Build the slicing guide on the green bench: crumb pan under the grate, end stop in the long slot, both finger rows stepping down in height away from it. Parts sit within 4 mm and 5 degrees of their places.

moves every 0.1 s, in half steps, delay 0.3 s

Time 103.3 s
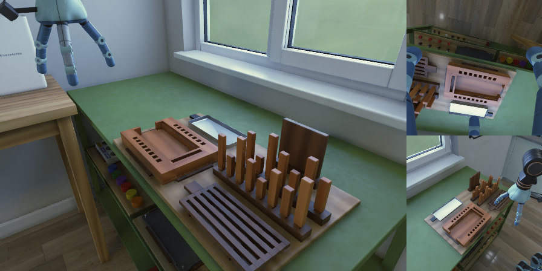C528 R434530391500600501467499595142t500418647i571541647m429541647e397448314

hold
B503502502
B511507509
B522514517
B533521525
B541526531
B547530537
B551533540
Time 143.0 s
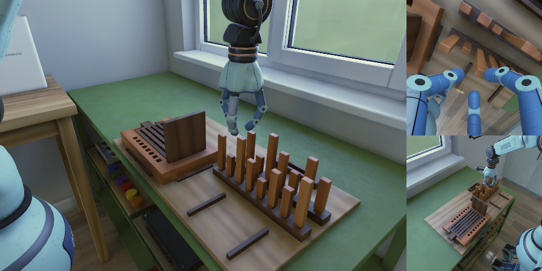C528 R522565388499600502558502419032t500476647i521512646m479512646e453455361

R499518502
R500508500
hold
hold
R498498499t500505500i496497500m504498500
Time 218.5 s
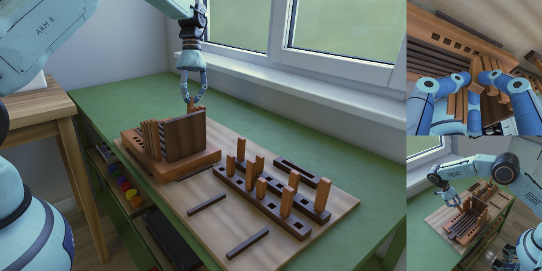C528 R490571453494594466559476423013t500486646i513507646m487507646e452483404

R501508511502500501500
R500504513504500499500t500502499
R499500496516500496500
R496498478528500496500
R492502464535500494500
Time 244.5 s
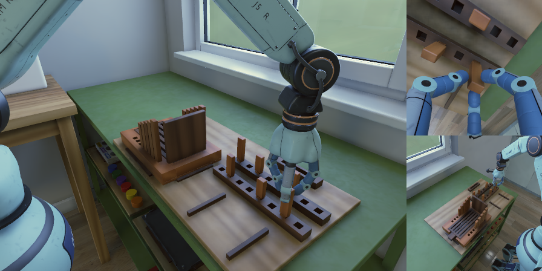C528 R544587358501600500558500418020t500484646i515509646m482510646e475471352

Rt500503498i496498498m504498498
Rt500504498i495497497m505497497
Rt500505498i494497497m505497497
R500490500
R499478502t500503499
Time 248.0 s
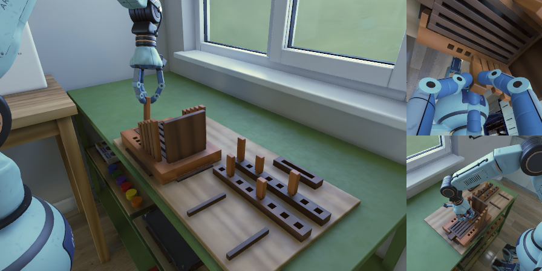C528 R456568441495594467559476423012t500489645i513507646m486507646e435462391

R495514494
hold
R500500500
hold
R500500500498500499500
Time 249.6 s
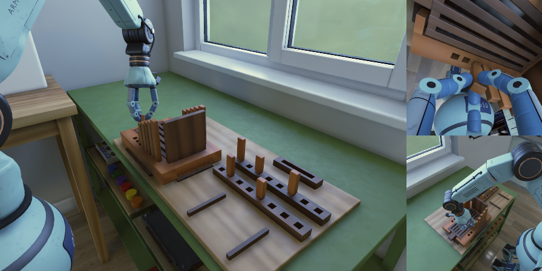C528 R452580439498595468557474422012t500489646i513507646m487508646e435465396

R495522475518500497500t500498501i499500500m502499500
R496516486509500499500
hold
Rm503499500
hold
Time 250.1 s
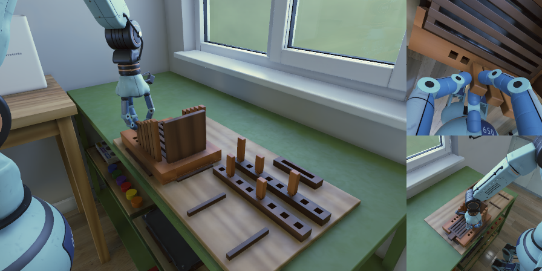C528 R451583432503600494556494418014t500487646i513507647m486508646e432455382

Rt500494500i503503499m498503500
Rt500490500i507506499m493506499
Ri508506499m492506499
Ri506503500
Ri502501500m497501500
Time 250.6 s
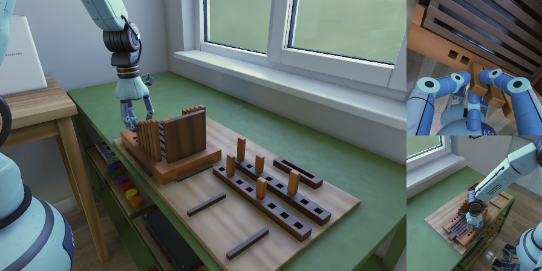C528 R450584432503600495556495418016t500485647i514508647m486507647e432454382

R500498500i500499500
hold
hold
hold
R500490500
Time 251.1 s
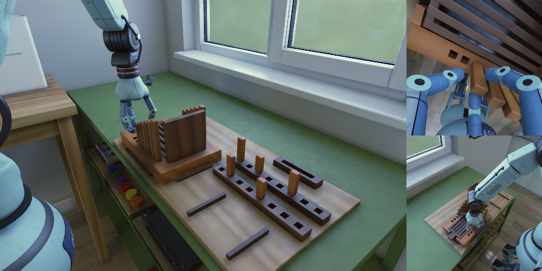C528 R450584432503600495556495418033t500476647i521513646m479513646e432454382

R502478501
R504458499
R511442497
R536434492502500501500
R565440486
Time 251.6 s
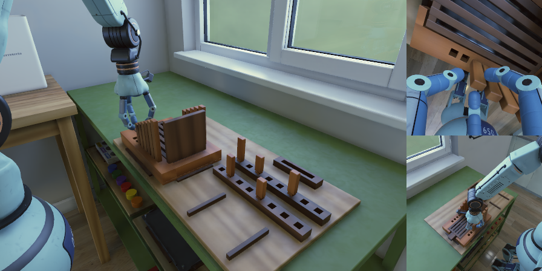C528 R450581432503600495556495418033t500476647i521512646m479512646e431453380

R585454482
R596466479502500501500
R601476479
R601482477500498500500
R601486477500498500500
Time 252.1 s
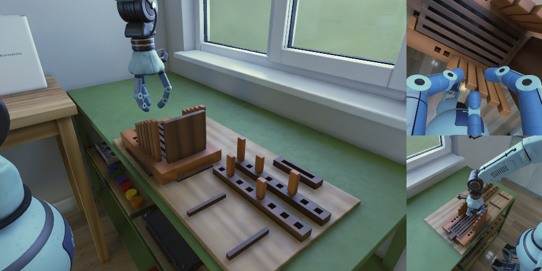C528 R463566429502600497556496417033t500476647i521512646m479512646e431449370

R603490477
R606496476502500501500
R602504475
R598520474
R592538474501500498500
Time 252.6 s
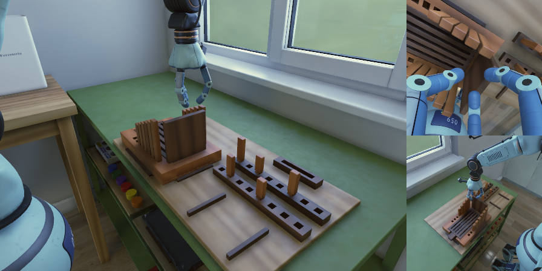C528 R492560423501600498557498418033t500476647i521512646m479512646e441452370

R581556475503498499500
R568566477
R552566480
R536560486
R519552493503500499500
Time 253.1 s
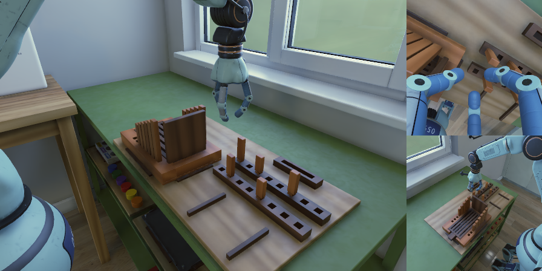C528 R520570415500600500558500418033t500476647i521512646m479512646e456462373

R504546499
R500534500
R500524500
R500512500
hold
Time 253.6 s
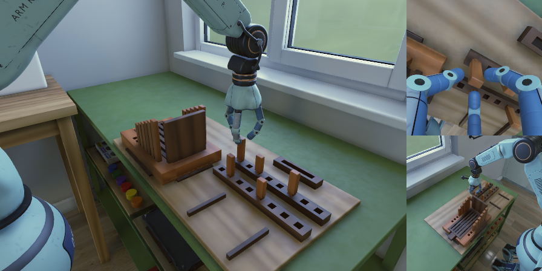C528 R527584413500600501558501418033t500476647i521512646m479512646e466471375

hold
R500498500t500505500i496498500m505497500
R500498500i492495500m509495500
Rt500505500m506497500
Rt500505500i496498500m504497500
Rt500505500i497499500m503498500
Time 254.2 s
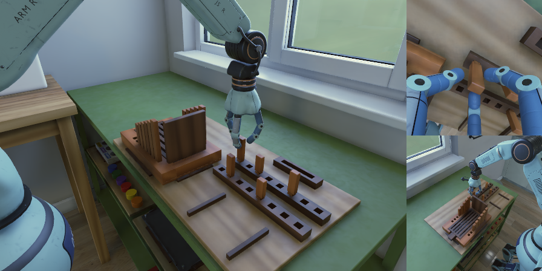C528 R527587413501600501558501418031t500477647i520512646m479512646e467472376

Rt500503498i497499498m504497498
R500502500t500502498i495498497m505497497
Rt500503498i493497497m507496497
R500500500i494497498m506497498
Rm506498498
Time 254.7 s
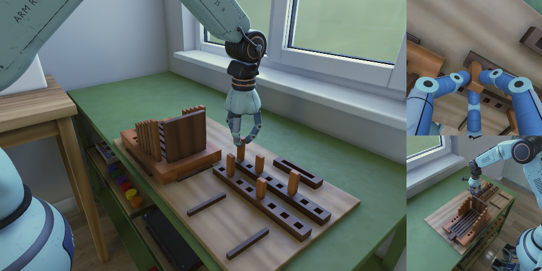C528 R527587413501600501558501418016t500484647i514508646m486508647e467472376

R500494500
R500486500
R497476503497500501500
R494470513496500501500
R484470531494500500500
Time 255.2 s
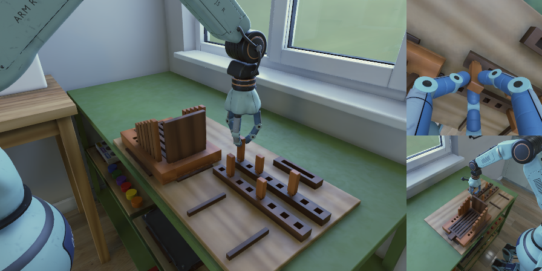C528 R527586413501600501558501418014t500485645i513507646m487506646e467472376

R474472551491500501500
R464474569489500503500
R458476581489500503500
R453476590487500502500
R453474592485500502500
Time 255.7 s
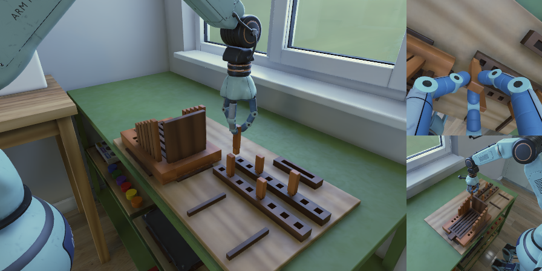C528 R523579419500600497558497419014t500485645i513507646m487506646e463470378

R450476589485500502500
R444480585487500502500
R439482582487500502500
R433484576486500504500
R429492566486500504500
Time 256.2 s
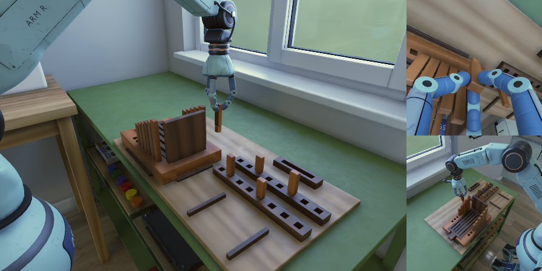C528 R512572440498599485558489419014t500485645i513507646m487506646e459476392

R433504548489500503500
R437518529491500501500
R448528507491500501500
R462532495493500502500
R477528493495500503500
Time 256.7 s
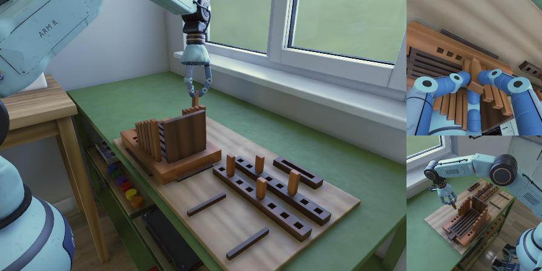C528 R492569461496596471559479422014t500485645i513507646m487506646e452486406

R489518495
R497508497
hold
hold
R502508492503500499500
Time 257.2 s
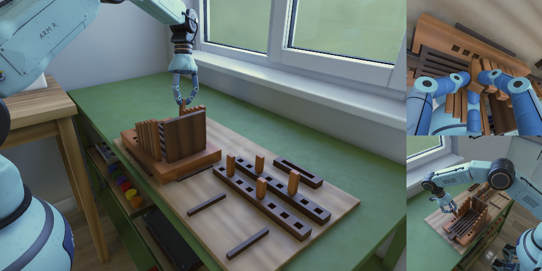C528 R482576461495594466559475423014t500485645i513507646m487506646e449488409

R504516487503500497500
R502514492503498499500
R501512503
R501508511503500499500
R502504513507500498500
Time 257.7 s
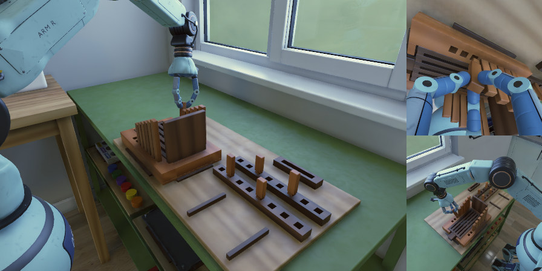C528 R483578459496594467559476423014t500485645i513507646m487506646e449486408

R501500498518500497500
R498500480528500496500
R495504469533500494500t500502500m507499498
R492510466535500494500i493498497
R493518469528500496500
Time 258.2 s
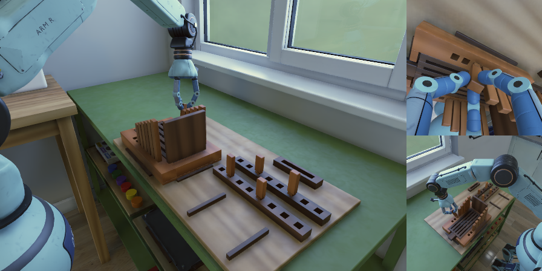C528 R483580461497596473559480422013t500485645i513507646m487506646e449484407

R495522475518500497500t500502499i494498497m506498497
R498516487509500499500i494498498m506498497
hold
Ri494499498
hold
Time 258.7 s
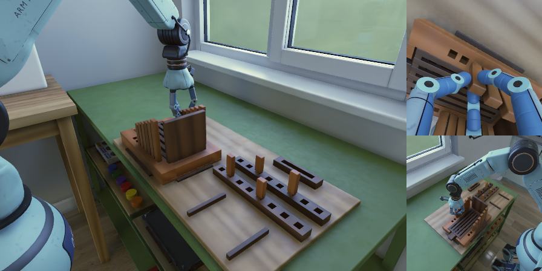C528 R482584453502600500558499419012t500486646i513506646m487506647e446469393

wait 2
R500500500t500501500i497499499m503499499
Rt500499500i499500500m501500500
Rt500498500i502501500m498501500
R500500500t500496500i504502500m496502500
Rt500492501i507505500m492505500
Ri506505500m493505500
Rt500494501
hold
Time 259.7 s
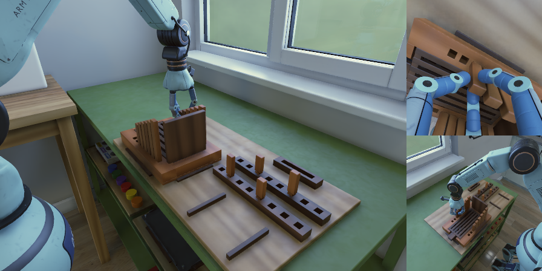C528 R482584453502600501558500419016t500485645i515506646m486506646e446468393

R500496500i500501500m500501500
R500486500i500501500m500501500
R500472500
R503450497
R512430489
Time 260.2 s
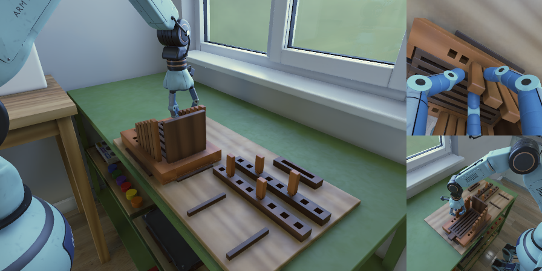C528 R482584453502600501558500419031t500477647i521511646m479511646e446468393

R528426469
R546434451
R562450435
R569466425499500502500
R571482419
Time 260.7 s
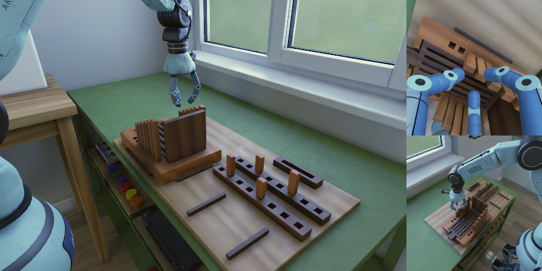C528 R485569450502600501558500419032t500476647i521512646m479512646e444462386

R571492417
R568504416
R562520414498502499500
R547540414
R535554414
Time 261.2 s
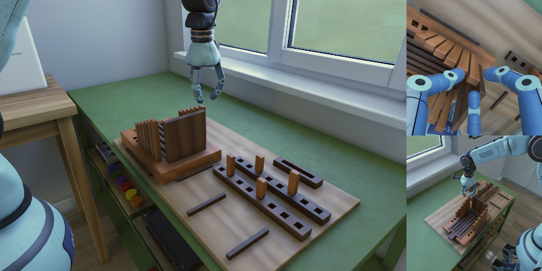C528 R501561431501600502559501419032t500476647i521512646m479512646e448457375

R523562419
R517564424499500502500
R511560436
R506552454
R504548474
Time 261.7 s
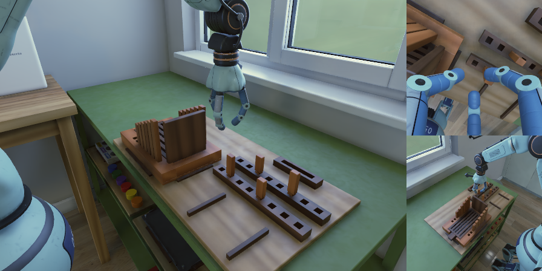C528 R516572406501600501558501418032t500476647i521512646m479512646e455459369

R501546490
R501534498
R500522500
hold
hold
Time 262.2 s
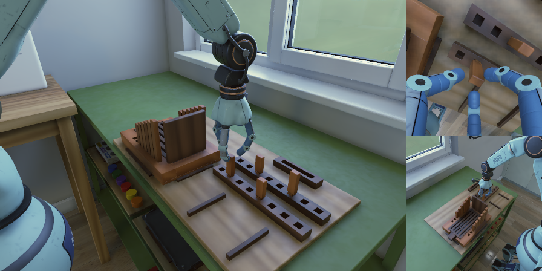C528 R518587395500600501558501418032t500476647i521512646m479512646e462463368

hold
hold
Rt500505500i493496500m507496500
R500498500498498499500i491495500m508495500
Rt500505500i496498500m504498500
R500500500t500505500i496498500m504498500
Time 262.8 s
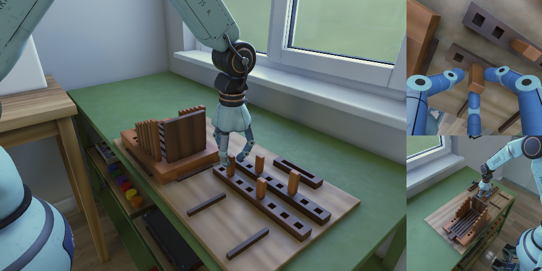C528 R518590395500600501558501418032t500476647i521512646m479512646e463465368

R500502500t500502499i497499499m503499499
Rt500504498i494497497m506496497
Rt500502499i498499499m502499499
Rt500504499i495497498m505497498
R500498500i495498498
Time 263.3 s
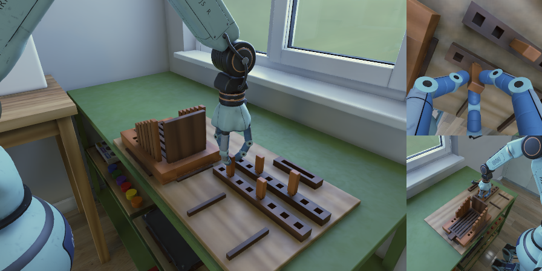C528 R518590395500600500558500419016t500484646i514508647m486508647e463465368

R500490500m506498498
R499478502
R495466503
R489452507498500499500
R481440515494500500500
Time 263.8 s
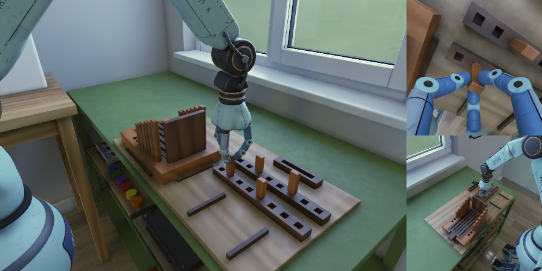C528 R518588395500600500558500419013t500486646i513507646m487507646e463464368

R472428523491502501500
R463418531491502501500
R458412535491500501500
R450410539491500503500
R447416542491500503500
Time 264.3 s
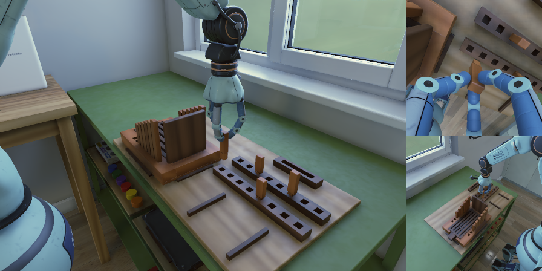C528 R512572399500600496558497419013t500486646i513507646m487507646e454458367

R442426547491500503500i494499497
R433440555491500503500
R426470563489500503500i494499498m506499497
R422496570489500503500
R425518573491500503500i495498498
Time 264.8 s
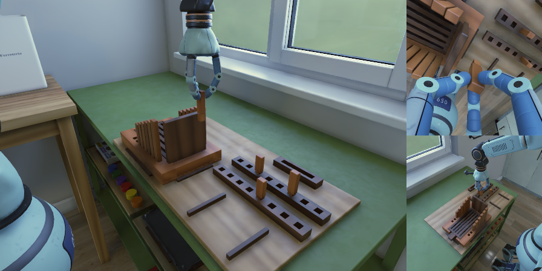C528 R497550410499599488558491419013t500486646i513507646m487507646e440451365

R425532573492500504500
R428540572491500503500i494498497
R428546570491500501500
R427552566493502502500
R427556559492502504500i494499498
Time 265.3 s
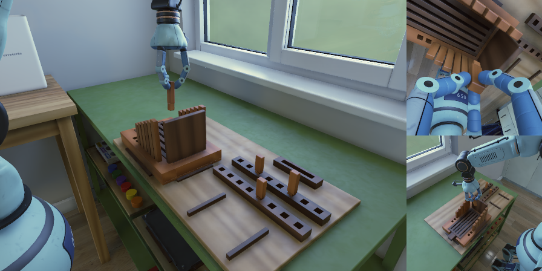C528 R476552429497597478559484421013t500486646i513507646m487507646e437453375

R430564543491500503500
R434568524493500502500
R444562504496500501500
R459552491496500501500
R474540488497500501500
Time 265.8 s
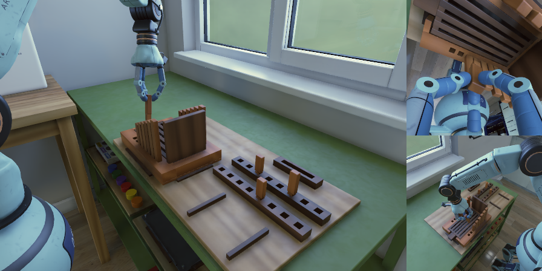C528 R456567444495595468559477422013t500486646i513507646m487507646e436462392

R486528490497500501500
R495514496
hold
Rm506499498
hold
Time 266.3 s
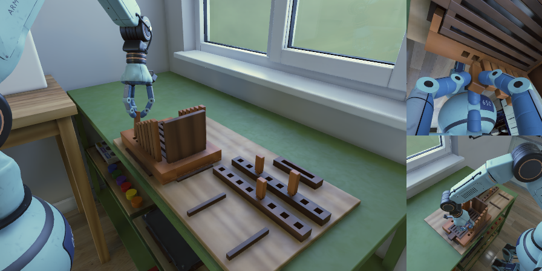C528 R448579442495594465559474423013t500486646i513507646m487507646e434466398

R501500498
R500506492504500499500i493498497
R502512488507500498500
R502512494
R501512503
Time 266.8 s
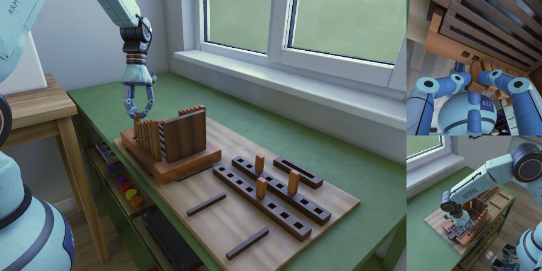C528 R448579442495594465559475423013t500486646i513508646m487507646e434466398

R503508511502500501500t500501499i494499497
R502504513506500500500
R500502500518500497500
R496500484529500494500t500501500
R496504474535500494500
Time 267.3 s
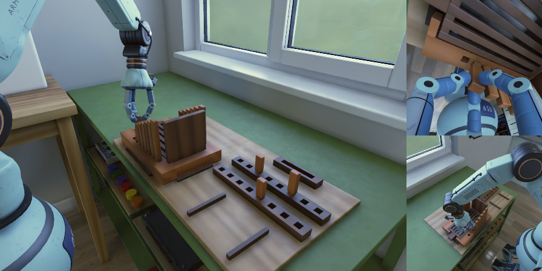C528 R448582442495595469559477422013t500486645i513508646m487507646e434466398

R495510469535500494500
R494518471526500496500
R494522477518500497500t500501499i495497498m505497497
R497516489511500499500
hold
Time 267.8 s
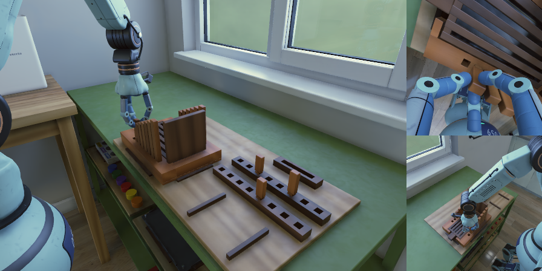C528 R448584438500600496558496418013t500487645i513508646m487507646e432457386

Ri495499498m505499498
hold
Ri496500499m504500499
Ri499500500m501500500
R500500500t500499500i501500500m499500500
Rt500496500i503501500m497501500
Rt500494500i504503499m496502499
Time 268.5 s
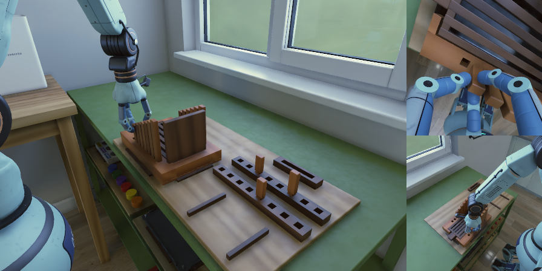C528 R447587436501600502558501418012t500487645i513506646m487506646e432455383

Rt500492501i506505500m494505500
hold
R500498500t500496501
R500488500t500498501
R501476498i501501501
